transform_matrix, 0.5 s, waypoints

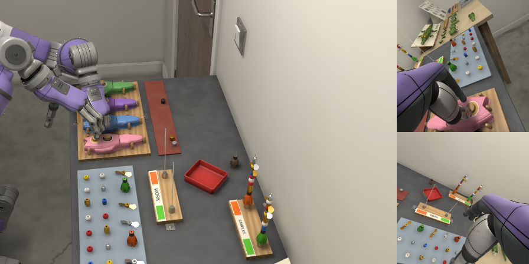R 521 -255 302, 0 0 -100, 100 0 0, 96, tips 15 -12 123, 21 106 124, 4 106 125, -13 107 122. L 499 -8 77, 0 0 -100, -50 87 0, 5, tips 15 -32 124, 16 -61 125, 6 -43 72, -10 -40 66. Base. Camera 828 -1165 1088, -2 76 -65, 100 7 6
right matrix: 0.000 1.000 0.001 0.521 1.000 0.000 0.000 -0.255 0.000 0.001 -1.000 0.302; gripper: 0.096; thumb: 0.015 -0.012 0.123; index: 0.021 0.106 0.124; middle: 0.004 0.106 0.125; ring: -0.013 0.107 0.122
left matrix: -0.865 -0.502 0.004 0.499 -0.502 0.865 0.002 -0.008 -0.005 0.000 -1.000 0.077; gripper: 0.005; thumb: 0.015 -0.032 0.124; index: 0.016 -0.061 0.125; middle: 0.006 -0.043 0.072; ring: -0.010 -0.040 0.066
base: 0.000 0.000 0.000

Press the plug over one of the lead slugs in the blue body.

left matrix: -0.865 -0.502 0.004 0.475 -0.502 0.865 0.002 0.079 -0.005 0.000 -1.000 0.070; gripper: 0.015; thumb: 0.015 -0.026 0.124; index: 0.015 -0.067 0.125; middle: 0.006 -0.043 0.074
